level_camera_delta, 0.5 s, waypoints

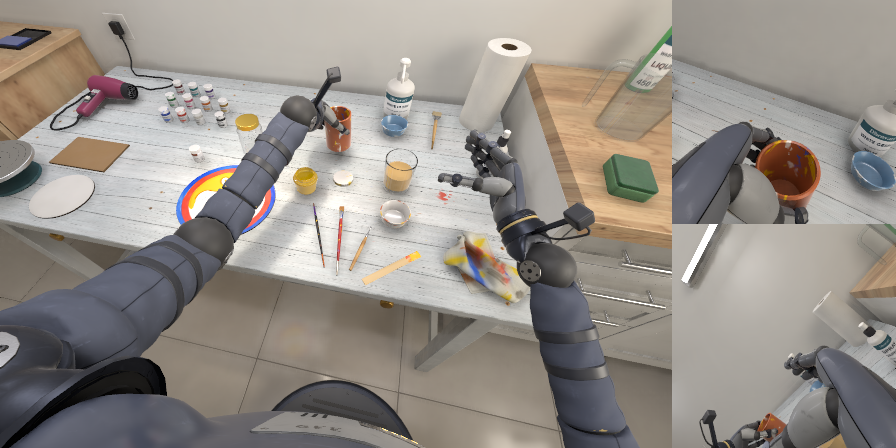R 223 347 398, -79 -7 61, 61 -12 78, 96, tips 15 -12 123, 21 106 124, 4 106 125, -13 107 122, -28 104 102. L 6 472 678, 62 72 32, 46 0 -89, 65, tips 15 -9 124, 21 -88 126, 4 -89 125, -13 -85 122, -27 -81 111. Camera 579, 0 81 59, 100 0 0

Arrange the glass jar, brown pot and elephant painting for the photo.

R499499499 L422514484500514500485t501477497i500513500m500510499r500502500l499497498
